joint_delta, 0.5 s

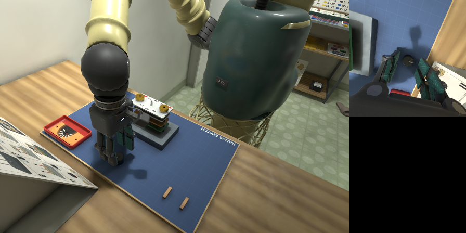R joints 136 10 41 95 -39 -60 128, 743 27 863, 0 0 -100, 98 19 0, 50. Torso joints 409. Camera 927 346 1291, -59 -47 -65, -68 73 10

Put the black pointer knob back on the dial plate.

R483496494506487521504492
